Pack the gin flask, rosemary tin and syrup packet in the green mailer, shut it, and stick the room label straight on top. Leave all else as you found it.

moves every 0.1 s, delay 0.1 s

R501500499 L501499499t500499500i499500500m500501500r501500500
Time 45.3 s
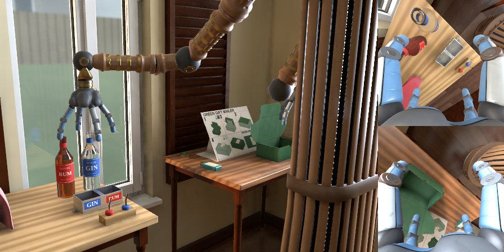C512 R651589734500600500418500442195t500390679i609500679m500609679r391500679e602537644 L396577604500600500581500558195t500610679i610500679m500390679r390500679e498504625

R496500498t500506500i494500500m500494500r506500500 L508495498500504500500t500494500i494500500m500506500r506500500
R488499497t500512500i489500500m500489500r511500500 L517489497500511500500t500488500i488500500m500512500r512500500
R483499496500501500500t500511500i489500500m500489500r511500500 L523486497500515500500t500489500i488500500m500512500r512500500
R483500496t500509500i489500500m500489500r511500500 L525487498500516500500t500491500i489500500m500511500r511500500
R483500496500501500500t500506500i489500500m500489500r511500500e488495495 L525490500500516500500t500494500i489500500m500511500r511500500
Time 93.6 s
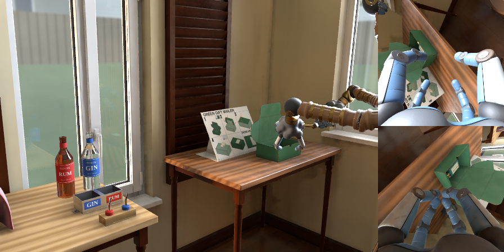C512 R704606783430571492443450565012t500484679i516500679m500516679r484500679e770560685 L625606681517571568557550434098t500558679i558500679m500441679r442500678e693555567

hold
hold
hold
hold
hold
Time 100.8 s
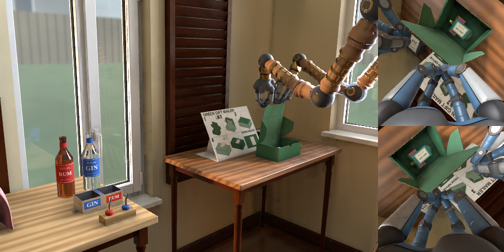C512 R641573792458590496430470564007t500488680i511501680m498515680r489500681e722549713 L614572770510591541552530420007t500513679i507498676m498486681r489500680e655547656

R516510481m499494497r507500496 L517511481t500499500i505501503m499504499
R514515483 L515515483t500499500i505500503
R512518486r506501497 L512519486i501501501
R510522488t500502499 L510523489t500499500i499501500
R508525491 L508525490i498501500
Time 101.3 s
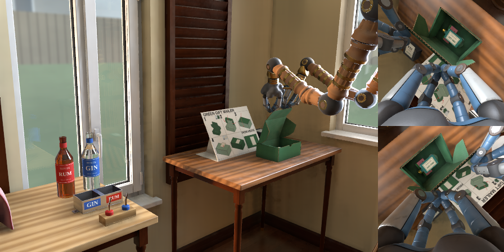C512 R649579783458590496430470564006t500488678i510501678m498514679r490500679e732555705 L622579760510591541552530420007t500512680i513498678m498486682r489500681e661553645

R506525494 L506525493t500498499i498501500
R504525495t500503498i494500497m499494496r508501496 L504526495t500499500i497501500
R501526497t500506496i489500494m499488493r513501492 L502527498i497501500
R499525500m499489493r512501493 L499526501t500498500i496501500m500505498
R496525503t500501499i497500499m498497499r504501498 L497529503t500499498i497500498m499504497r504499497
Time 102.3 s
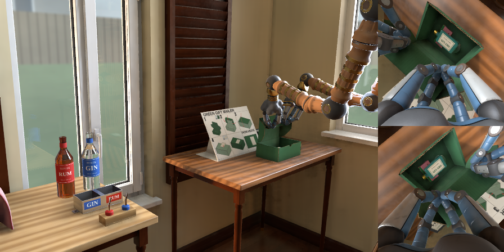C512 R649601782458590495429470564007t500487678i510500678m500513679r491500679e738558701 L623601760511591541552530420002t500512679i510500678m500490680r490501680e662556639

R495468505e482492508 L495468505t500496498i496500498m500506497r507500496
R494465506 L493464506r506500496
R495466507500496499500 L492466505500504500500t500496498m500506497
R499471508500492499500 L491472501500508500500
R503478508500488500500 L491477497500512500500t500492495i490500494m500512493r512500493
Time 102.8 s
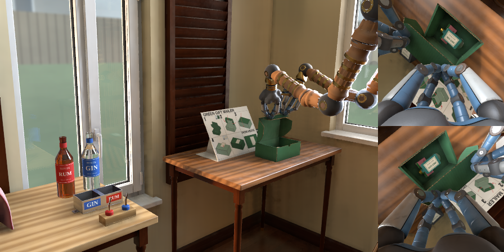C512 R647585786458591495428470563008t500487678i510500678m499514679r491500679e731555706 L620585763511591541550530419004t500512679i511500679m500489680r489501680e659553646

R506483508500484500500i496500498 L491482494500516499500t500488493i484500490m500518489r518499489
R507486509500482500500 L490486493499518499500
R507487508500482500500 L490487494500518500500t500488494i485500491r518499490
R505492505500489500500 L494492495500511500500m500518490
Rm500497498 L499497497
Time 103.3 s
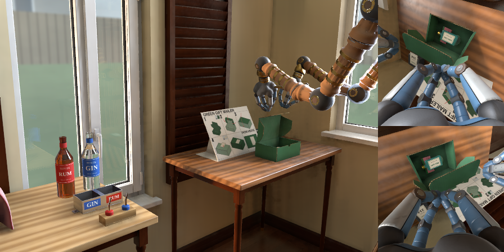C512 R650576790461591483413470539008t500487678i510500678m499514679r491500679e725549716 L615576761523591536525530408002t500511679i510500678m500490680r490501679e652548652

Lt500494497i493500497m500510495r510500495
L502499498500500500500t500496498i496500498m501507496r507500496
Lm501507496
R500499499i496499498 Lt500496497i495501497m501507496r507500496
hold
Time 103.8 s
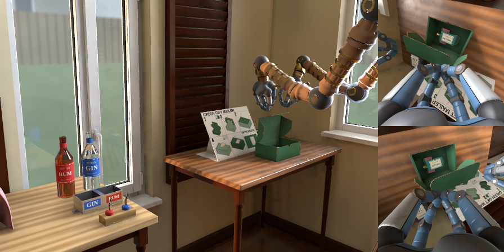C512 R650575791462591482412470536008t500487678i510500678m500514679r491500679e725548717 L614575760524591535522530407003t500512680i511500679m500489680r490500680e651547653

Li495501497m501507496r507500496
L500499499
hold
Lr506499496
Rr504500497 Lt500496497
Lm501506496
Rt500502499 Lt500496498r506499497
hold
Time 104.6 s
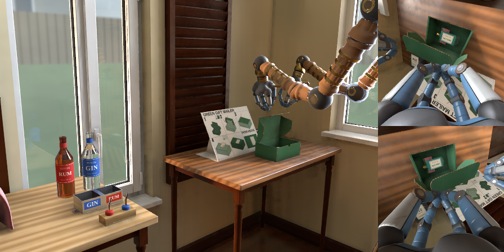C512 R650575791462591482412470537008t500487678i510500678m500514678r490500678e725548717 L614575760524591535522530407004t500513679i511501679m501489680r490501679e651547653

Lt500496498i496501498
Lm502506497
hold
hold
hold
hold
Rm499497498
hold
Lm501506497r505499497
Lt500497498
hold
hold
hold
Rm499496499
hold
hold
Li496501497
hold
hold
Li496501498
hold
hold
Li496501498
Lr505500497
hold
hold
hold
hold
Lm501505497
hold
Lr505499497
hold
Lt500497498
hold
hold
Lr504499498
hold
Lm500505497
hold
hold
hold
hold
hold
hold
hold
hold
hold
Lm501505497
hold
hold
hold
hold
hold
hold
Li497501498
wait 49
R500499499500499500500 L500499499500501500500
R500501504500497500500t500498499i500500499m499501499r500500499 L495501500500504500500t500501499i501501499m500501499r501499499
R499503509500494500500t500485501i513500501m499513501r486500501 L489503502500507500500t500514501i514501501m500486501r486499501
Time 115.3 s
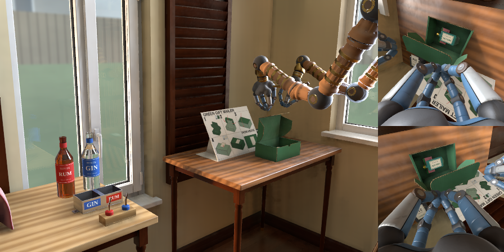C512 R650575791462591482412470536008t500487678i510500678m499514679r490500678e725548718 L614575760524591535521530407005t500513678i512502678m501489679r490500679e651547653

R499504512500492500500t500473501i525500501m500526501r472501501 L486503503500509500500t500522500i526501501m500473500r472499500
R499503512500492500500t500474501i527500501m500526501r471501501 L486503503500509500500t500526500i527500501m500471500r471499500
R500503512500493500500t500485500 L487503502500509500500t500516500i519499501m500480500
R500502511501493500500m501508500r491500500 L488504501500509500500i508499500m499491500r491500500
R500504509501494500500t500501500m501502500 L489505501501508500500t500501500i502499500
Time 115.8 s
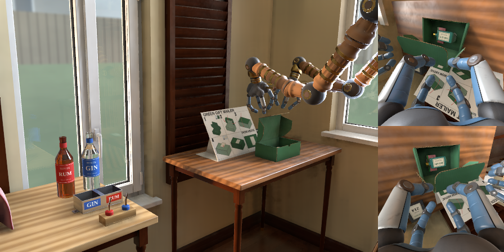C512 R650578797465590476408470524061t500459679i535500678m499539679r463501679e722543725 L607578762530591530506529405058t500540678i538502679m501462679r462499679e644542658

R500507508501495500500m501499500 L490507501501507501500t500499500i500499500m499500500
R500512505500496500500 L492511501500505501500
R500516503500497500500t500501500 L496516500500503500500m500501500r501500500
R500520501r501500500 L499520499i499499500
R501522499500500501500t500501500m500499500 L500522498t500499500
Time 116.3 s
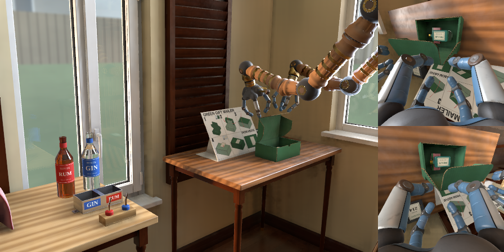C512 R650584802467591473406471515061t500460679i538500678m500540679r460501679e721540730 L603584764533591526495530405061t500540679i540501679m500460679r460499679e639538661

R501521497499501503500 L501521499502500498500m500501500r501501500
R500518497497501505500t500501500 L502519499505500496500i499500500
R499515496493500508500 L504516499508499492500
R499514495490500512500i501500501 L505514499510499489500
R499513494489500514500 L506513499512500487500
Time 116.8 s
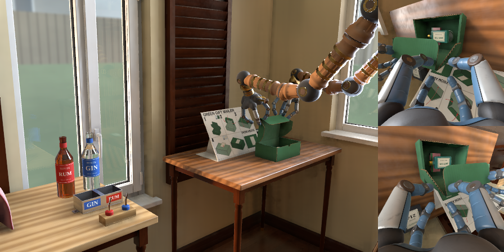C512 R649595801461586467408464517059t500461679i538500678m500539679r461501679e724541730 L604594764540586532497536407058t500539679i539500679m500461679r461500679e639540658

R500511491490500513500i500500501 L509512499512500487500
R503507485493501509500 L514509494508499492500
R508505480497501505500 L518505489504499497500i499500500
R511505477502500504500i499500500 L521505486504500501500
R512505477505500505500 L521506484506500504500
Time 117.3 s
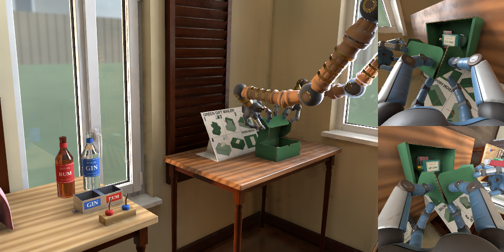C512 R650600795445571456417450523059t500461679i540500679m500539679r461501679e728544728 L609600762554571544505550413058t500539679i539500679m500461679r461500679e641544652

R513508478508500508500i499500500 L519509483509500507500i499500500
R513511480511500510500r500499500 L518512484512500509500
R513515481513500511500 L518515485514500511500t500499500i498500500
R512517482513500512500r502499500 L517517486514500511500
R512519484513500511500 L514518486512500511500r502501500
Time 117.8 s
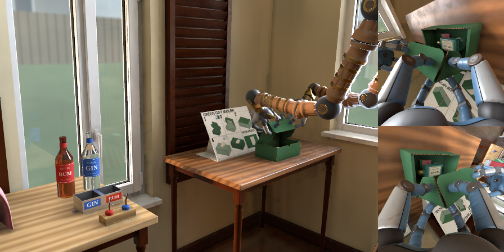C512 R656604785435569469425435513059t500461679i539500679m500539679r460501679e741557709 L618605754544569557497565424059t500539679i540501679m500461679r460499679e655557634

R512519487513501509500i498501499r503498500 L512519486510499511500t500499500
R513520491512502505500t500501500 L507520486507498511500r503502500
R513520495512504501500r503497499 L503520486503497512500i497499499
R512519497510505498500i497499499r501499500 L501520487499496510500r503502499
R512519497507505495500r500501500 L502520488496495507500i496500499r501500500
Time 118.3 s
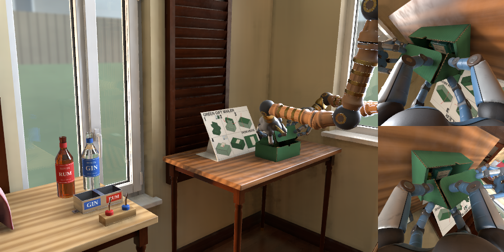C512 R663615780427567488433426497059t500461679i540501679m500540679r462499679e757563693 L621615746527567569483574435059t500538679i540499679m500460679r461500679e667563616

R511519495503504494500m501498499r499501500 L504519489495496504500m499503499r499499500
R510518492500502494500 L506518488494497501500t500501500i496500499m499504499
R510517489497502493500i497500499 L508517488493498499500m499505499
R510516488496502492500m501496499 L510517488491498498500m500506499
R508518489496501491500i499500500m501496499 L509518489490498497500i499500500m500506499
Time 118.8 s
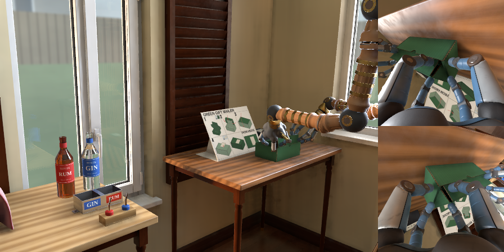C512 R669626777434575495425434499060t500462679i538500679m500541679r461500679e763564688 L623626740519575563483566427061t500539679i537500679m499459679r461500679e670564610

R506518491496501492500i501500500m500498499 L507518492491499497500i502500500m501505499
R503511495498501495500m500499500 L504512496
Rm500501500 L502504498498500499500m501504499
hold
hold
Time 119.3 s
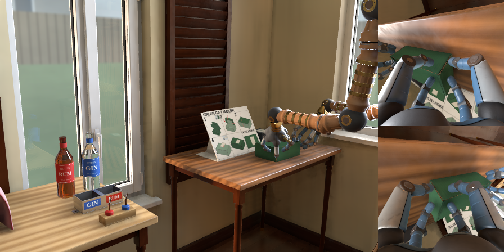C512 R672632773442581492419442504058t500462679i538500678m500539679r461500679e762564688 L626632736520581555487558420060t500539679i538500679m499460679r461500679e670564612

R499490501500501500500t500503500i498500501m500500501r503500500 L501491500t500497500i498500500m502504499r503500500
R498479504499503501500t500505500i492500501m500501501r505500500 L499479502497500501500t500491500i492500500m501502499r508500500
R496479512498507503500t500506500i495500500m500501500 L492473512492499503500t500488500i489500500r512500500
R495487520497512506500t500506500i494500500r505500500 L487475520487498504500t500488500i488500500m500498500r512500500
R494493524496515508500t500505500i496500500r505500500 L484477525484498505500t500488500i488500500r513500500
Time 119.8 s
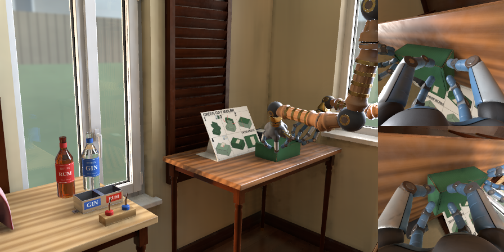C512 R671626776440580494420440509054t500466679i533500679m500540679r465500679e762564688 L624626738518584551486554417049t500531679i533500679m500463678r467500679e668564615

R494496526496516508500t500501500i499500500m500499500r502500500 L484477527484498505500t500498499i497500499m500505500r503500499e482483555
R494497526497516508500t500504498i494500497m500493498r505500498 L485477528484497505500t500495497i492500496m500513497r508500496e482479557
R494498525497516508500t500501500i498500499m500498500r503500500 L487478528483497506500t500498500i496500500m500504501r503500500
R494499524497516508500m500494500 L485478526484497506500i498500501m500505501r503500501
R493500524497516508500m500497501 L486479524485497505500i499500502m500507502
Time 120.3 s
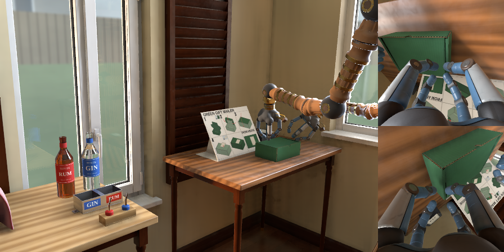C512 R667624791429570508437431536045t500472678i528500678m500536678r471500678e760564690 L616615753507597525487525404031t500521677i521500677m500470677r480500677e660554643

R492501524497517508500m500496500 L487481522486498505500m500512500
R492502524497517508500m500495500 L489483520488498505500t500496499i495500498m500504498r505500498
R491503523497516508500m500495500 L494489511493499503500t500499500i499500500m500503499r500501500
R491503522497516508500 L498495502i499500499m500502499r501500499
R490503521497517508500 Li502500501m500504501r498500501
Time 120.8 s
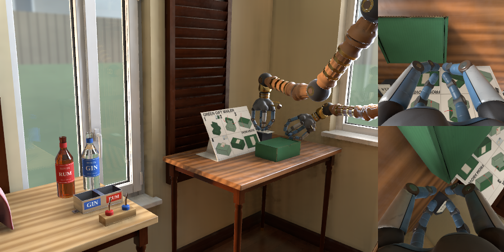C512 R663625807424560526462427556040t500471679i529500678m500531679r472500679e757563693 L610606764498600502490502401022t500518678i518500678m500477678r482500678e652539665

R490504521497517508500 Lt500501500
R489504522497516508500
R489505522497516508500 Lm500501500
R489506522497517508500e480495508
R489505522497517507500
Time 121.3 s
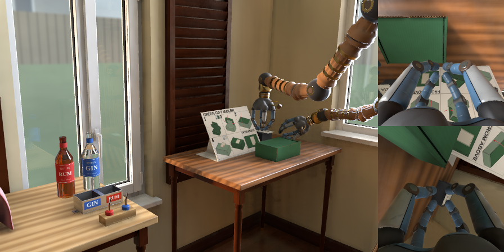C512 R658628820426550545493427568038t500471679i529500678m500529679r472500679e752562697 L610606763498600502489502401020t500519679i519500679m500480679r481500679e652539665

R488505520496517507500
R489505521496517508500
R488506521497516508500
R489506520497515506500
R493503512498510503500
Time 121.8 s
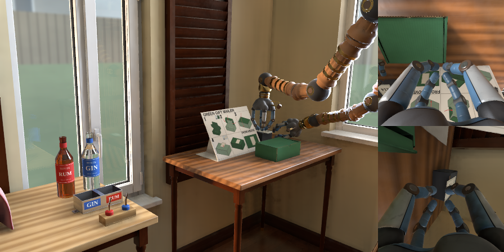C512 R652631834436543564526434570038t500471679i529500678m500529679r472500679e741558704 L610606763498600502489502401020t500519679i519500679m500480679r481500679e653539665

R498500503
R501499498500501500500
L501498498
hold
hold
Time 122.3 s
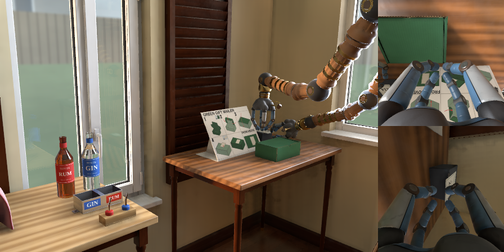C512 R651633838441542568534436569038t500471679i529500678m500529679r472500679e737556706 L610606763498600502489502401020t500519679i519500679m500480679r481500679e653540665

hold
hold
R500497498 L500499498
hold
hold
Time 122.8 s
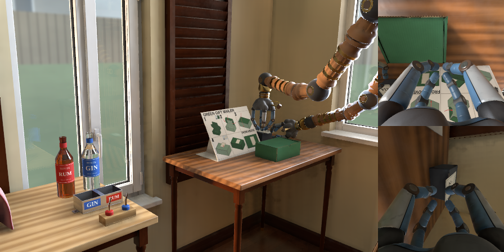C512 R650632838441542568534436569038t500471679i529500678m500529679r472500679e737556706 L610606763498600502489502401020t500519679i519500679m500480679r481500679e653539665

hold
R491498506t500505500i496500501m500495500r505500500
R482497514500499500500
R483497516t500506500i495500500m500495500r506500500 L499499499
R488498512t500506500i494500500m500495500r506500500
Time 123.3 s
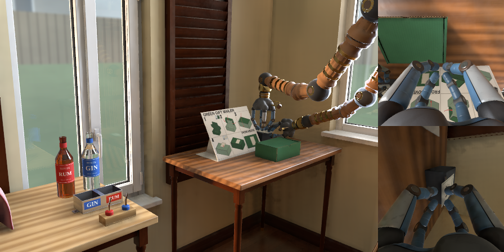C512 R646632842440542568534436569030t500476679i526500679m500525679r475500679e733554712 L610606763498600502489502401020t500519679i519500679m500480679r481500679e653539665

R493498506t500506500i494500500m500495500r506500500
Rt500506500i494500500m500495500r506500500
R501497498t500506500i494500500m500494500r506500500
Rt500506499i499500499m500495499r506500499
Rt500506500i500500499m500494500r506500500
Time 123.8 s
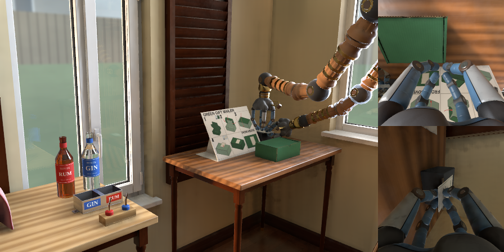C512 R643632845440542568533436569014t500485679i519500680m500518679r483500680e730550718 L609606763498600502489502401020t500519679i519500679m500480679r481500679e653540665

Rt500506500m500499500r506500500
Rt500505500r506500500
Rt500501499r507500499
R501497498t500504497i496500498m498493497r506500496
R501496497t500507496i491500496m498488495r510499493
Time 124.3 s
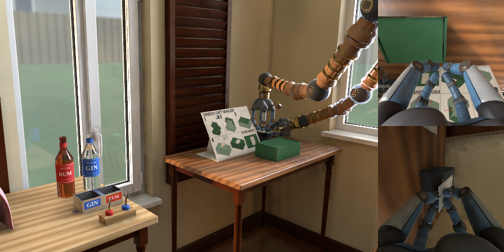C512 R643632845440542568533436569009t500489680i519500679m502517680r489501681e730550718 L609606763498600502489502401020t500519679i519500679m500480679r481500679e652539665

R503491494t500509495i489500495m498487493r511499492
R506485492t500507497i493500497m498489495r510499494
R508479490t500507496i495499497m498491495r511498494
R509474488t500506497i497499498m498493497r510499495
R508468488t500507496i495499497m498493496r511499494
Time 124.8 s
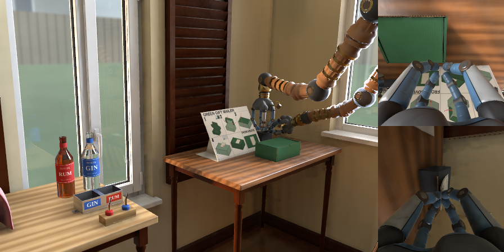C512 R646626842440543568533436570001t500491679i514500676m502512678r489501679e732554710 L609606763498600502489502401020t500519679i519500679m500480679r481500679e653540665

R507465489i494499497m498491495r512499493
R505467485t500508495r513498492
R503473477
R500482465500501500500e522510477
R498491454e532511478
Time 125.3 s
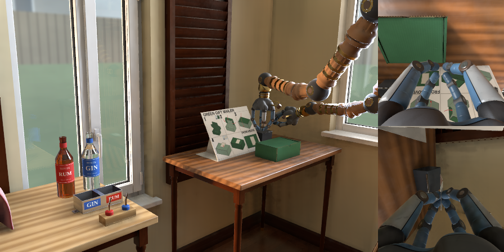C512 R649610833441543568533436570001t500491679i513500676m502512678r489501679e739559696 L609606763498600502489502401020t500519679i519500679m500480679r481500679e652539665

R497496449500500500500e536510480
R497498448500500500500
R496499447500501500500
R497499447 L501499500
R497499447499500499500 L505498505
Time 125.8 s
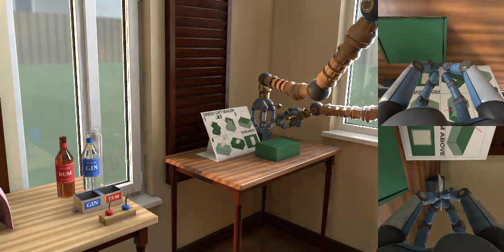C512 R647609806442544569534437569001t500491679i513500676m502512678r490501679e760564685 L609606763498600502489502401020t500519679i519500679m500480679r481500679e652539665

R497500446 L510497511
R497500446499500500500 L515496517
R497500446499501500500 L519496522
R497500447499501499500 L520495524
R497500450 L520495524
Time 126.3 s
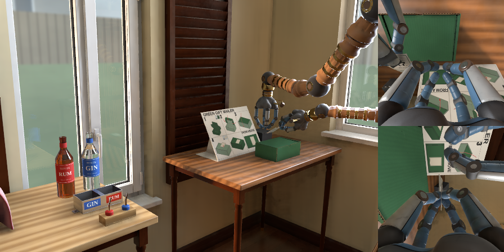C512 R645608778444546569535437570001t500491679i513500676m502512678r490501679e777565683 L617605772498600502489502401020t500519679i519500679m500480679r481500679e654535671

R497501456 L519495523
R497501463 L518495522
R498501477 L512496514
hold
Rt500507496i496499498m498493496r511499494
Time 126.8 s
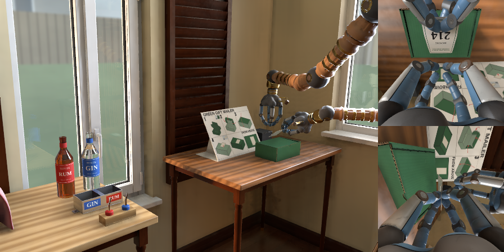C512 R644608761444546569534437570001t500491679i513500676m502512678r490501679e783564682 L626603783498600502489502401020t500519679i519500679m500480679r481500679e656526681

Rt500505497i498499499m498494497r509499495
hold
hold
hold
R501500498 L501498498
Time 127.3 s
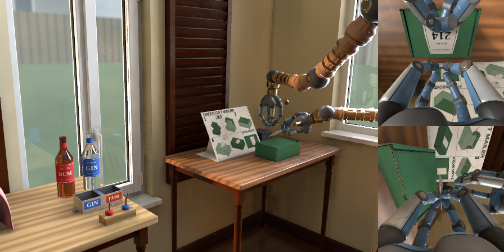C512 R644608761444547569534437570002t500491679i514500677m502512678r489501679e782564682 L626603783498600502489502401020t500519679i519500679m500480679r481500679e656526680

hold
hold
hold
R499509499 L502512492
R499518500500501499500 L504525486
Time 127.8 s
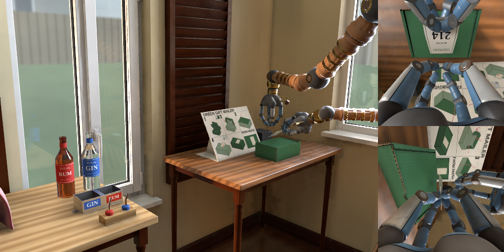C512 R644609761444547569534437570002t500491679i514500677m502512678r489501679e783564682 L626603783498600503489502401020t500519679i519500679m500480679r481500679e656527680

R500519500 L505529484
R499517498i497499498 L504525487
R500517498 L503524490
R500515498 L502521493
R500510498i497499499 L501518494
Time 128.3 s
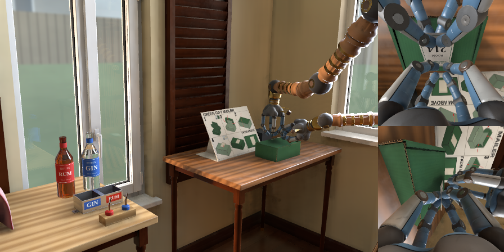C512 R644620761445547569534437570002t500491679i514500676m502512678r489501679e780564681 L628618776498600502489502401020t500519679i519500679m500480679r481500679e658532675

R501505499 L500516495
R501502499 L500514497
L501511498
R501499497r509499495 L501506498
R502499496
